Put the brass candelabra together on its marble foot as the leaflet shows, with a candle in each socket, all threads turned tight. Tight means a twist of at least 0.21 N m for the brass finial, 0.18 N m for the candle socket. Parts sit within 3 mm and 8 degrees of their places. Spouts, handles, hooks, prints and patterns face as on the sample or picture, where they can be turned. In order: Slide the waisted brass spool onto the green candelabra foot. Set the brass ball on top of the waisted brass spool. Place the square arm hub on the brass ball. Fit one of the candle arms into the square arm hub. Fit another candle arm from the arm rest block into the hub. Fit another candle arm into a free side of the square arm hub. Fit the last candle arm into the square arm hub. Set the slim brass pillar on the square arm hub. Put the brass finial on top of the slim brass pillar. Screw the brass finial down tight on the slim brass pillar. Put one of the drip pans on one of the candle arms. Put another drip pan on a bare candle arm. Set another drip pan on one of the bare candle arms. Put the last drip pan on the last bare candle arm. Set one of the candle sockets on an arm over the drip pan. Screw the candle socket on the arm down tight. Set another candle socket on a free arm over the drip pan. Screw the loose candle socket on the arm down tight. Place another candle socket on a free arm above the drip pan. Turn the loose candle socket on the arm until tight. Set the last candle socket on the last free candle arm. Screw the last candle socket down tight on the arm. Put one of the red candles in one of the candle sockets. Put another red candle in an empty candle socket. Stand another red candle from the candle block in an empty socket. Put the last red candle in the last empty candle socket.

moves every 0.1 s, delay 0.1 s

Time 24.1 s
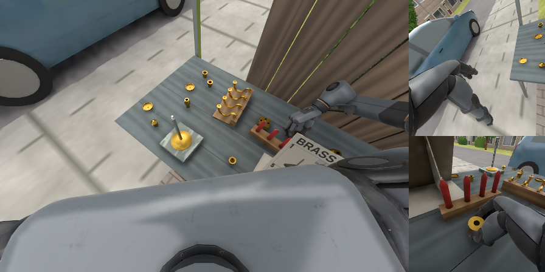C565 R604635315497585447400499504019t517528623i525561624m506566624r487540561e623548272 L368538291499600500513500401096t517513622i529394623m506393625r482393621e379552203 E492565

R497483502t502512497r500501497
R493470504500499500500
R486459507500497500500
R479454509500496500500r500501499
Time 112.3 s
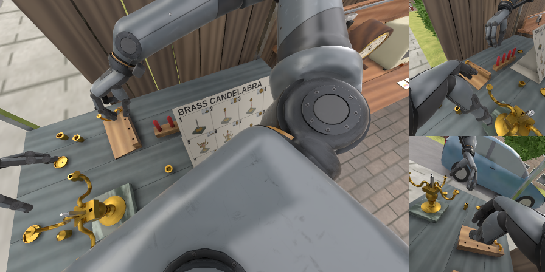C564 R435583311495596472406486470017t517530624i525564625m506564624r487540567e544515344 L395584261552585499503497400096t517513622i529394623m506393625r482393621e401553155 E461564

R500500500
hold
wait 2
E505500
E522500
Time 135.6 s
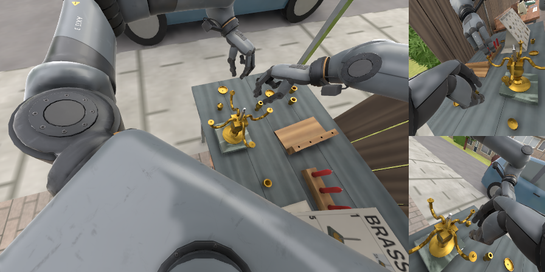C566 R548582324472596494437486577017t517530624i525564625m506564624r487540567e619514235 L535590361504595468414520548017t517470624i525437625m506437625r487460567e444532341 E530565

B495500549
R501500499 L502500499 B496500538
B498500527
R502500499 L502500500 B499500514
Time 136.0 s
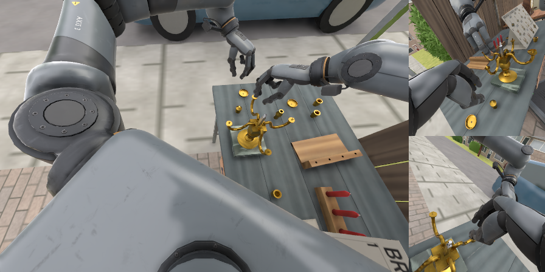C566 R548582324472596494437487577017t517530624i525564625m506564624r487540567e619514235 L535590361504595468414520548017t517470624i525437625m506437625r487460567e444532341 E530565

L502500500 B496500507
B486500509
B474499517
B470499521
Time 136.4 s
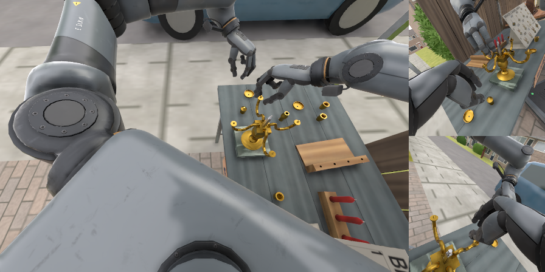C566 R548583324472596494438487577017t517530624i525564625m506564624r487540567e618514233 L535590360504595468414519548017t517470624i525437625m506437625r487460567e443532340 E530565

B478499515
hold
hold
R507504505
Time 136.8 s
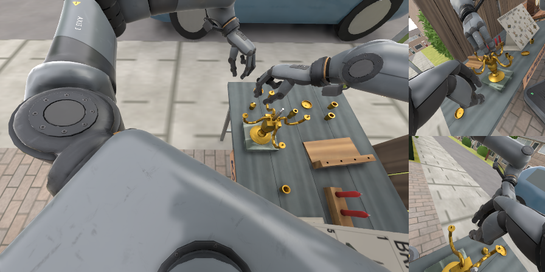C565 R549581324473596495437486577017t517530624i525564625m506564624r487540567e621514236 L536589361505595469414520548017t517470624i525437625m506437625r487460567e446532343 E530565

hold
hold
hold
hold
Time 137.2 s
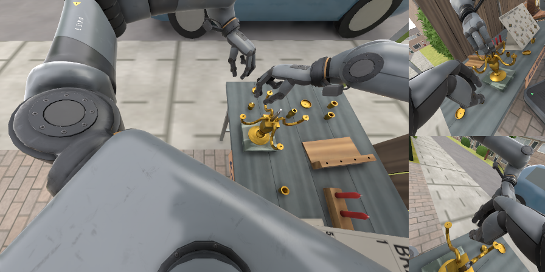C566 R549582324472596494438486577017t517530624i525564625m506564624r487540567e619514234 L535590361504595468414519548017t517470624i525437625m506437625r487460567e444532341 E530565

hold
hold
hold
E494499
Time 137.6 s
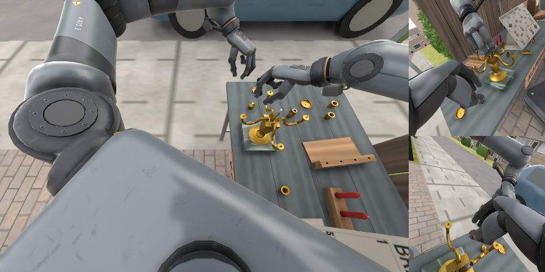C566 R548582324472596494438486577017t517530624i525564625m506564624r487540567e619514234 L535590360504595468414519548017t517470624i525437625m506437625r487460567e444532341 E530565

E473496
E442493
E408489
E381486
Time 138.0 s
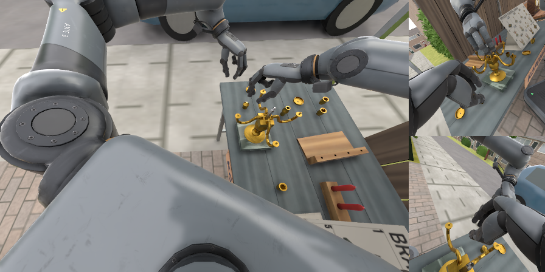C565 R540582328473596492431486571017t517530624i525564625m506564624r487540567e619514245 L523590363507595469410519539017t517470624i525437625m506437625r487460567e434532335 E525565

E367484
E368484
E385486
E414490
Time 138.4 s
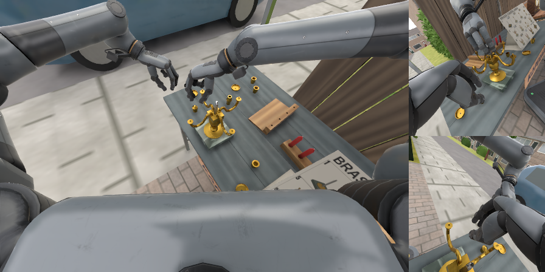C561 R487583333481596479404486526017t517530624i525564625m506564624r487540567e597515302 L455591355522595477403519489017t517470624i525437625m506437625r487460567e392533287 E494561

hold
hold
hold
hold
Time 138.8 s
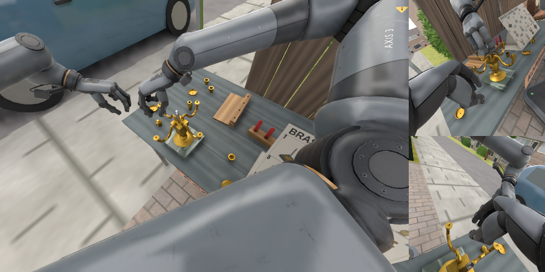C559 R459584325487596474401486498017t517530624i525564625m506564624r487540567e573516326 L422591336527595484410519461017t517470624i525437625m506437625r487460567e381534252 E478559

hold
hold
hold
R504493510502497499500t500496500i500504500m500504500
R509488522504495498500t500491500i501509500m500509500
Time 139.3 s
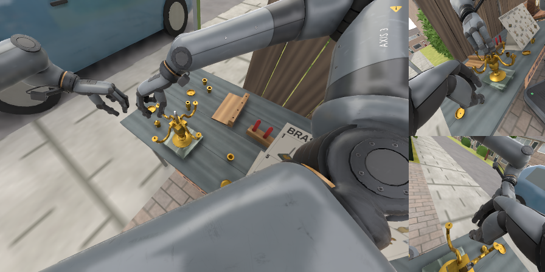C559 R459584324488596474401487496018t517530624i525564625m506564624r487540567e573516326 L421591336528595484410519460017t517470624i525437625m506437625r487460567e381534251 E477559

R514490536506493498500t500486500i501514500m500514500
R517496546506492497500
R519503552506492497500e495510505
R520509552506492498500e494510505
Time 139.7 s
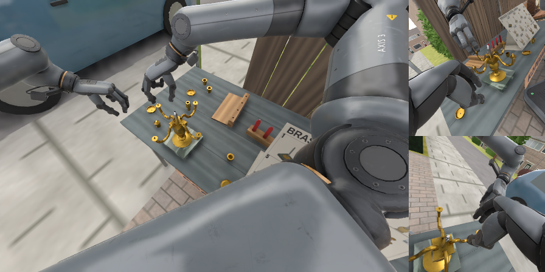C559 R465581341494598482402491485044t517517624i526577625m506577624r487540567e574519327 L421591336527595484410519460017t517470624i525437625m506437625r487460567e381534251 E477559

R519514550506492498500
R519520548507493498500
R518526545507493498500
R516532542506493498500
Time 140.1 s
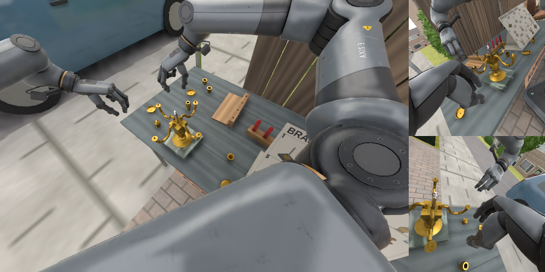C559 R473588363497599490404495473047t517515624i526578625m506578624r487540567e571525329 L421591336527595484410519460017t517470624i525437625m506437625r487460567e381534251 E477559

R514539537505494499500e483520508
R512544531505495499500
R509547521505496499500
R506547513504496500500
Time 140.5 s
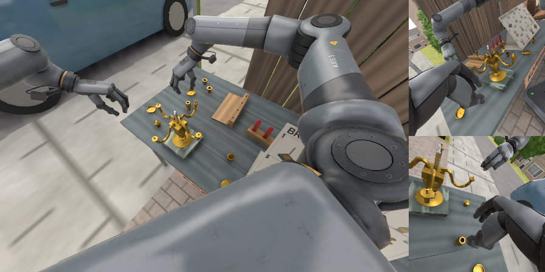C559 R479605378500600497407499464047t517515624i526578625m506578624r487540567e564534333 L421591336527595484410519460017t517470624i525437625m506437625r487460567e381534251 E477559

R503536507
R501524503502499500500e494510501
R499511501e495501501
R499503500e499500500
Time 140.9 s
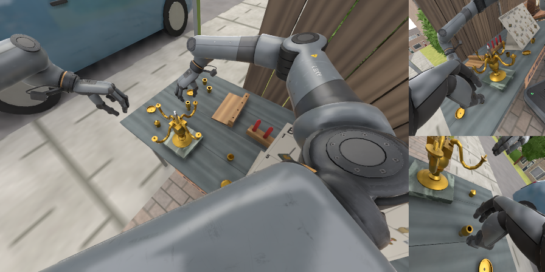C559 R480619381500600500408500461047t517515624i526578625m506578624r487540567e560543333 L421591336527595484410519460017t517470624i525437625m506437625r487460567e381534251 E477559

hold
R501500499
R500501499
R499508498499500500500
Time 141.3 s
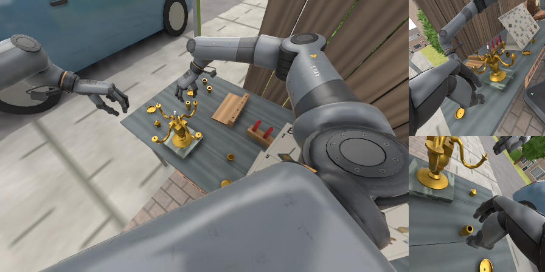C559 R480619381500600500408500462047t517515624i526578625m506578624r487540567e560543334 L421591336528595484410519460017t517470624i525437625m506437625r487460567e381534251 E477559

R498516497
R498520498
R499521499
R500521500
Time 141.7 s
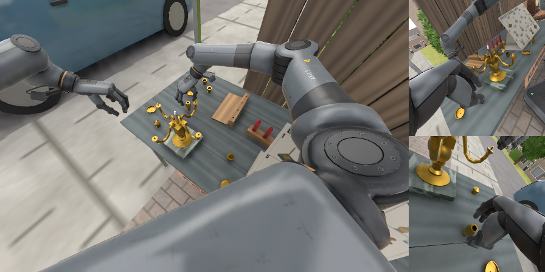C559 R480626380500600499408499462047t517515624i526578625m506578624r487540567e558546334 L421591336528595484410519460017t517470624i525437625m506437625r487460567e381534251 E477559

R500517500500500500500
R500510500
hold
hold
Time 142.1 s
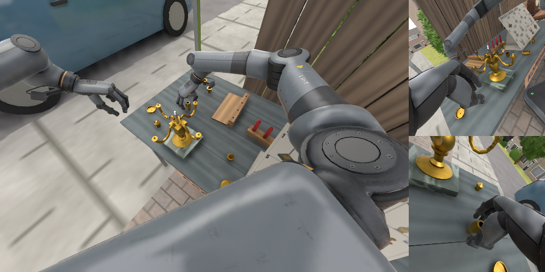C559 R479632380500600499408499462047t517515624i526578625m506578624r487540567e556551333 L421591336527595484410519460017t517470624i525437625m506437625r487460567e381534251 E477559

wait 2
Rt500505500i500497500m500498500
Rt500508500i500495500m500495500
hold
Rt500505500i500495500m500495500
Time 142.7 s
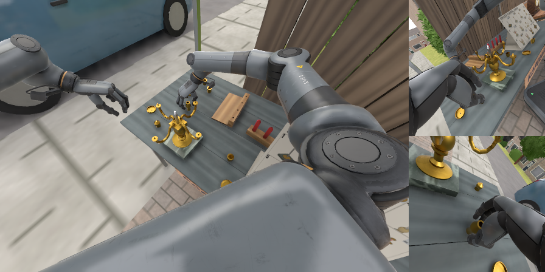C559 R479632380500600499408499462038t517521624i526575625m506575624r487540567e556551333 L421591336528595484410519460017t517470624i525437625m506437625r487460567e381534251 E477559

Rt500504500i500495500m500495500
Rt500504500i500495500m500495500
Rt500505500i500495500m500495500
Rt500505500i500495500m500495500
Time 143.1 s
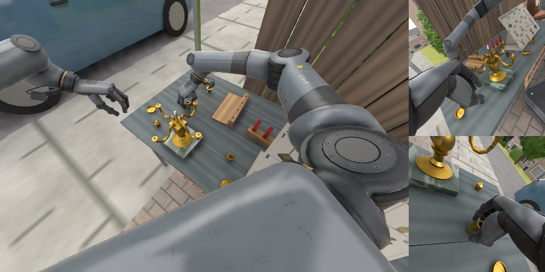C559 R479632380500600499408499462027t517526624i526569625m506569624r487540567e556551333 L421591336528595484410519460017t517470624i525437625m506437625r487460567e381534251 E477559

Rt500500499i500495500m500501500
Rt500504499i500499500m500499500
Rt501509498i500497499m500496499r500500498
Rt501513497i500496498m500494498r500500497
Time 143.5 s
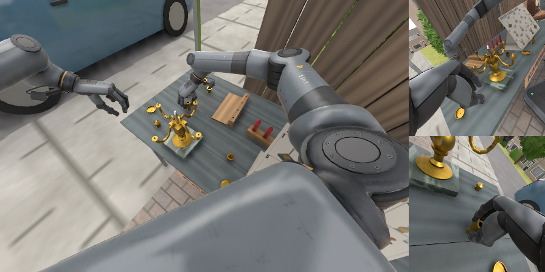C559 R479632380500600499408499462025t517526624i525567625m506568625r487540567e556551333 L421591336528595484410519460017t517470624i525437625m506437625r487460567e381534251 E477559

Rt501510498i500496499m500496499
Rt501510498i500495499m500495499r500500497
Rr500500497
Rm500495498r500500497
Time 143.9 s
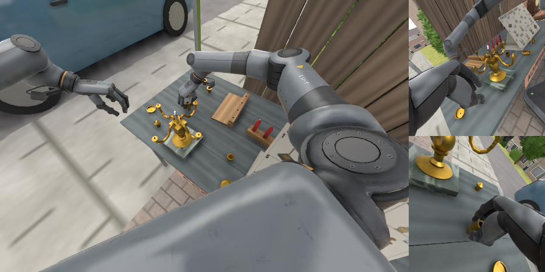C559 R479632380500600499408499462023t517528624i525567625m506568625r487540563e556551333 L421591336528595484410519460017t517470624i525437625m506437625r487460567e381534251 E477559

Rt501511497r500500497
R500498500500499500500m500495498r500500497
R500488500500498500500i500494499e500490501
R499475501500497500500t501511497m500494498r500501498
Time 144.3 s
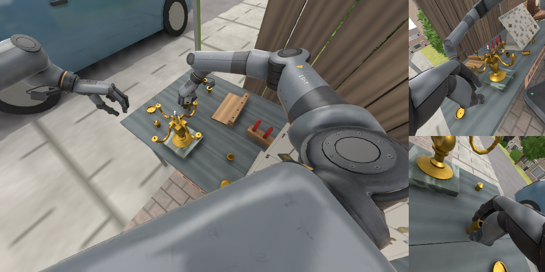C559 R480632380500600499408499461023t517528624i525567625m506568625r487540559e556551333 L421591336528595484410519460017t517470624i525437625m506437625r487460567e381534251 E477559

R497460503500493500500t501512497
R496450504500488500500t501513497i499493498r500501499
R494446503500486499500m500493498r500501499
R493446499499485499500r500501499e483479502
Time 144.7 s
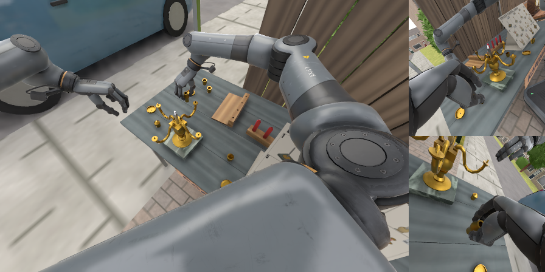C559 R478614382499600499414499449023t517528624i525567625m506568625r487541558e555544334 L421591336527595484410519460017t517470624i525437625m506437625r487460567e381534251 E477559

R492446494499484500500r500501499e484477501
R491447489500484500500e487477500
R490449483500485500500
R490452476500486500500
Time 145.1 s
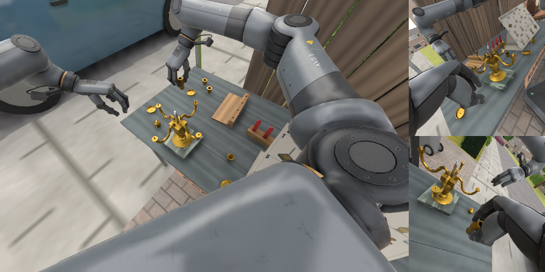C559 R475591378500600499428500431023t517528624i525566625m506567625r486542557e549535335 L421592336528595484410519460017t517470624i525437625m506437625r487460567e381534251 E477559

R491458469500488499500
R492464462499491499500e511481496
R494472455499495500500e519483496
R497479451e526484494
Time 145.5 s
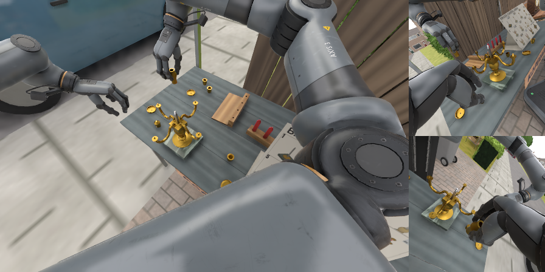C559 R471574364501600499440500420023t517528624i525566625m506567625r486542557e551527334 L421591336528595484410519460017t517470624i525437625m506437625r487460567e381534251 E477559

R502487447499502500500e530487493
R505494447499506500500e534489491
R509500448499509501500e536491489
R511504453500511501500e534491487
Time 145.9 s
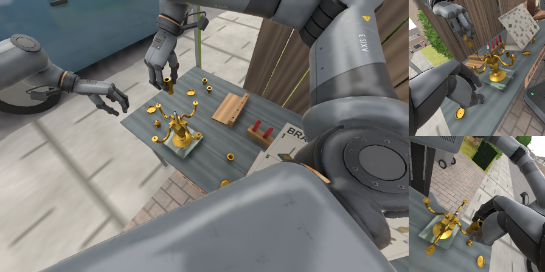C559 R472570342501600499436500423023t517528624i525566625m506567625r486542557e563521331 L421592336528595484410519460017t517470624i525437625m506437625r487460567e381534251 E477559

R510505464499510500500e528494488
R508504476499508500500e519496491
R504503488
hold
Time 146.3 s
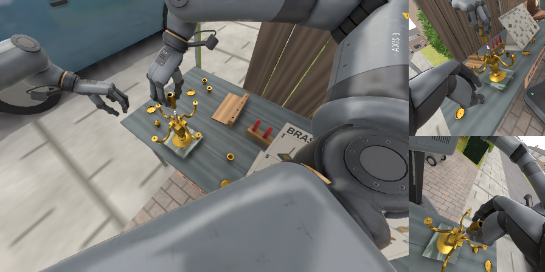C559 R476572328501600499427500432023t517528624i525566625m506567625r486542557e575518326 L421591336528595484410519460017t517470624i525437625m506437625r487460567e381534252 E477559

hold
hold
R500506501500500502500
R500512502500500503500
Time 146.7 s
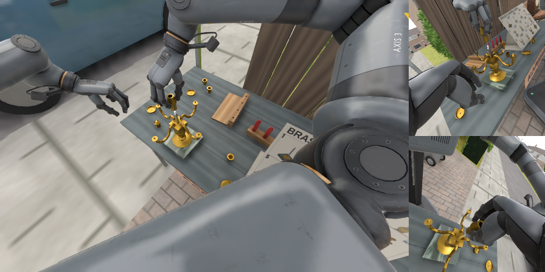C559 R476572328500600499427500432023t517528624i525566625m506567625r486542557e576518325 L421592336528595484410519460017t517470624i525437625m506437625r487460567e381534251 E477559

R501514502
R500513501
R500511500
R500509500
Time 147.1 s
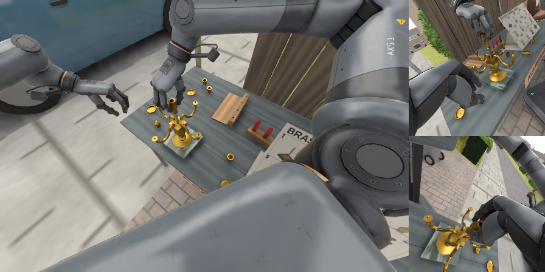C559 R476578328498600499427498432023t517528624i525566625m506567625r486542557e577520326 L421592336527595484410519460017t517470624i525437625m506437625r487460567e381534251 E477559

R500508500
R500506499
R500503499
R500501500
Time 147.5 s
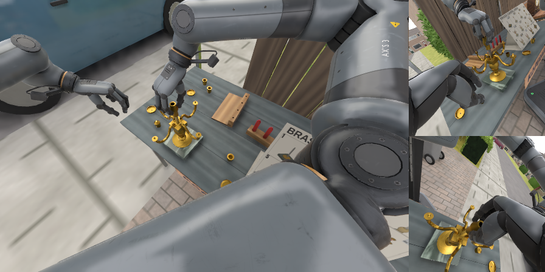C559 R476581328498600499427498432023t517528624i525566625m506567625r486542557e577522326 L421591336527595484410519460017t517470624i525437625m506437625r487460567e381534251 E477559

hold
hold
R500510500
R500520500e498504502
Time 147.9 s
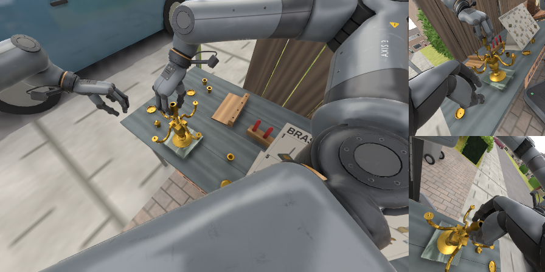C559 R475582329498600499427498432023t517528624i525566625m506567625r486542557e577522326 L421591336528595484410519460017t517470624i525437625m506437625r487460567e381534251 E477559

R501524500e498505502
R500520500
R500515500
R500510500
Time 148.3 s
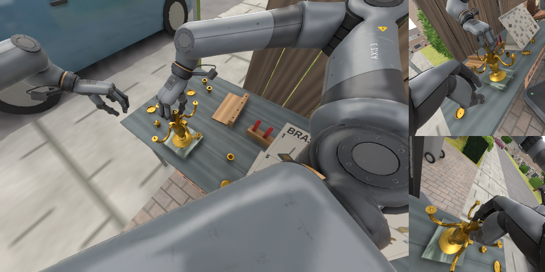C559 R476591328498600499427498432023t517528624i525566625m506567625r486542557e576524327 L421591336528595484410519460017t517470624i525437625m506437625r487460567e381534251 E477559

R500505500
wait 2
R500500500t501507499i500497499m500497499
Rt500501500i500500501m500499500
Rt500499500i500501500m500501500
Rt500498500i500501500m500502500
Rt500498500i500502500m500502500
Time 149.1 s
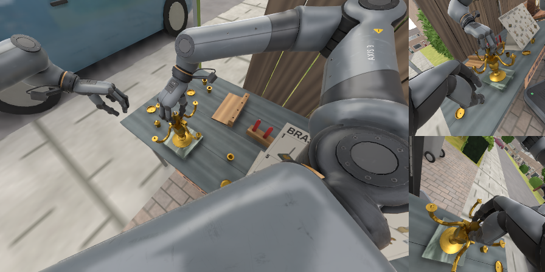C559 R475593328498600499427498432026t517526624i525568625m506569625r486542557e576525328 L421591336528595484410519460017t517470624i525437625m506437625r487460567e381534251 E477559

Rt500497500i500503500m500503500
Rt500492500i501508500m500508500r500499504
Rt500490500i501509500m500508500r500499505
Rr500499505
R500500500r500499506
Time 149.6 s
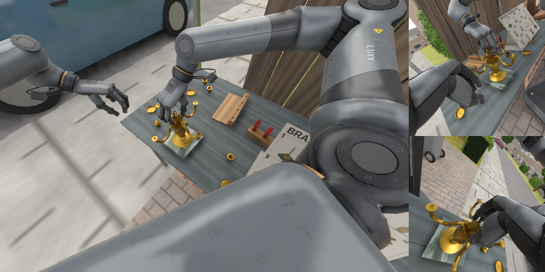C559 R476593328498600499427498432040t517519624i526575625m506576625r487541560e576525328 L421591336528595484410519460017t517470624i525437625m506437625r487460567e381534251 E477559

Rr500499505
hold
Rr500500502
hold
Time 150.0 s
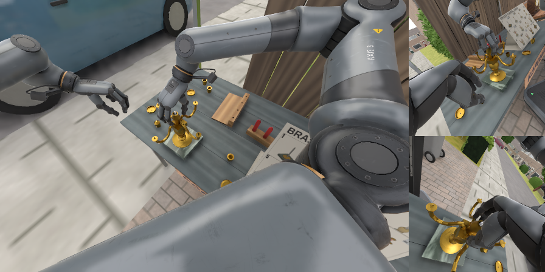C559 R476593329498600499427498432047t517515624i526578625m506578625r487540566e576525328 L421591336528595484410519460017t517470624i525437625m506437625r487460567e381534251 E477559

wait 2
R501491500
R501482500
R500479500t500501500
R500481500
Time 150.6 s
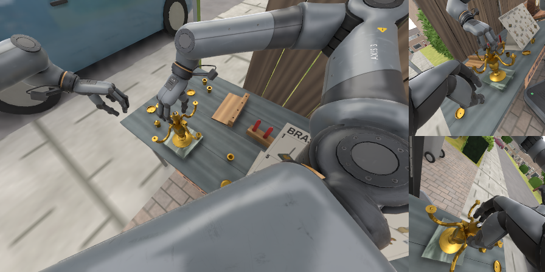C559 R476590329498600499427498432047t517515624i526578625m506578625r487540567e576524327 L421591336528595484410519460017t517470624i525437625m506437625r487460567e381534251 E477559

R500488500
hold
hold
R500500500
hold
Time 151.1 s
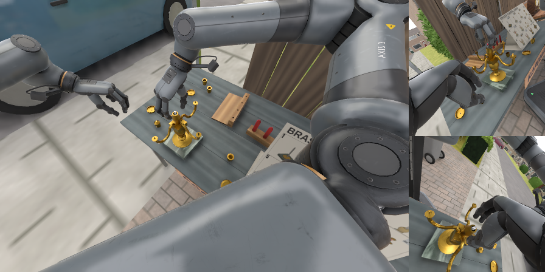C559 R476585329498600499427498432046t517515624i526578625m506578625r487540567e577523326 L421591336528595484410519460017t517470624i525437625m506437625r487460567e381534251 E477559

R500497500e499494500 L500496500e500497500
R500491500e499488500 L500491500e500491500
R500484500e500483500 L500485500e500484500
R501479499e500479500 L500479499e500479500
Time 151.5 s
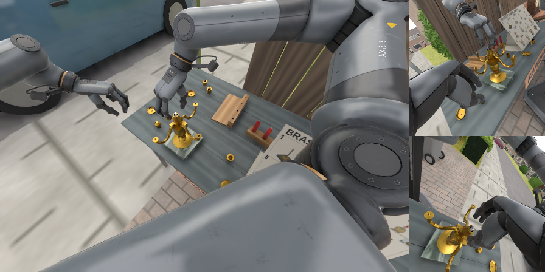C559 R476585329498600499427498432046t517515624i526578625m506578625r487540567e577523326 L421592336528595484410519460017t517470624i525437625m506437625r487460567e381535251 E477559

R501474499e500476499 L500474499e500476499
R500474500e500478499 L500473500e500477499
R500478500e500481500 L500478500e500480500
R500480500e500480500 L500480500e500481500
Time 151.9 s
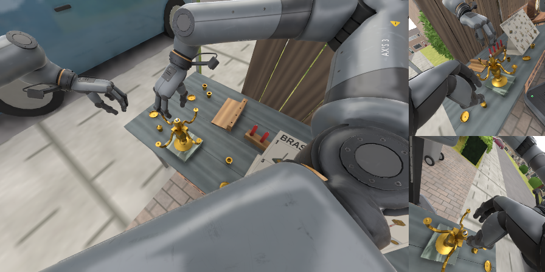C559 R476583329498600499427498432046t517515624i526578625m506578625r487540567e577522326 L421589336527595484410519460017t517470624i525437625m506437625r487460567e381534251 E477559

R500480500e500480500 L500480500e500481500
R500480500e500481500 L501481500e500480500
R500480500e500481500 L500481499e500480500
R500481500e500481500 L500481499e500481500
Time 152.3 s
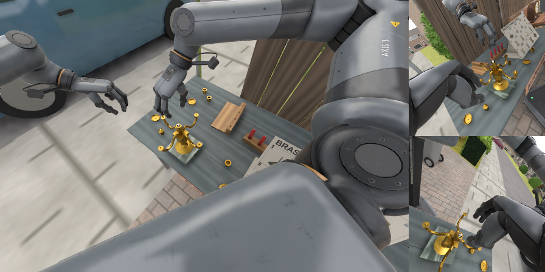C559 R476583329498600499427498432046t517515624i526578625m506578625r487540567e577523326 L421590336528595484410519460017t517470624i525437625m506437625r487460567e381534251 E477559

R500481500e500481500 L500481500e500482500
R500483500e500481500 L500482500e500482500
R500482500e500481500 L500481500e500481500
R500481500e500481500 L500481500e500481500
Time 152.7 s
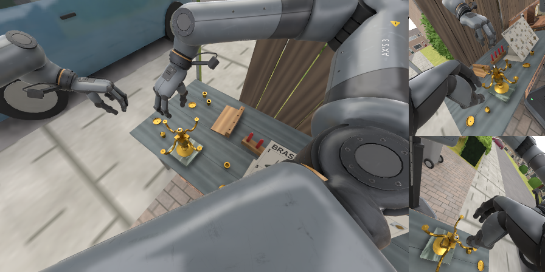C559 R476583329498600499427498432046t517515624i526578625m506578625r487540567e577522326 L421590336528595484410519460017t517470624i525437625m506437625r487460567e381534251 E477559

R500481499e500481500 L500481500e500481500
R500481499e500481500 L500482500e500481500
R500484500e500482501 L500484500e500482500
R500489500e499484501 L501489500e500485501
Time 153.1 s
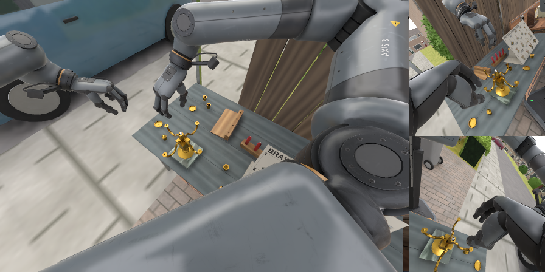C559 R476583329498600499427498432046t517515624i526578625m506578625r487540567e577522326 L421590336527595484410519460017t517470624i525437625m506437625r487460567e381534251 E477559

L500495500
L500499500
hold
hold
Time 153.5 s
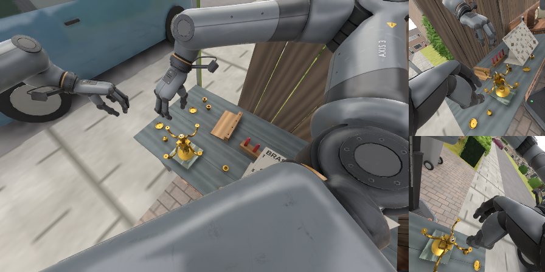C559 R476585329498600499427498432046t517515624i526578625m506578625r487540567e576522326 L421592336528595484410519460017t517470624i525437625m506437625r487460567e381534251 E477559

hold
hold
Le499507498
Le497518497
Le497524495
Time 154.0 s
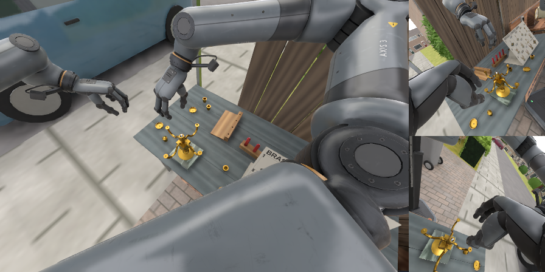C559 R476584329498600499427498432046t517515624i526578625m506578625r487540567e576522326 L421591336527595484410519460017t517470624i525437625m506437625r487460567e381534251 E477559

Re501500500 L501500500e499524496
Le500525498
L501499500e501525497
Le503527499
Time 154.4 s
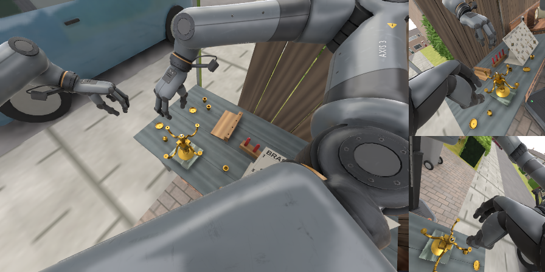C559 R476584329498600499427498432046t517515624i526578625m506578625r487540567e577522326 L421591336527595484410519460017t517470624i525437625m506437625r487460567e380545250 E477559

Le503522500
hold
hold
hold
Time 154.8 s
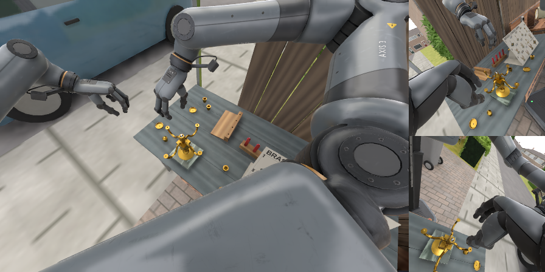C559 R476584329498600499427498432046t517515624i526578625m506578625r487540567e577522326 L421591336527595484410519460017t517470624i525437625m506437625r487460567e381553249 E477559

hold
R509497508500504499500 L505509503502496502500t500504500i500496500m500496500
R520494518501508498500 L509520507503492505500t500510500i501490500m500490500
R530495528501511497500e521493487 L514533509503489506500t500514500i501486500m500486500
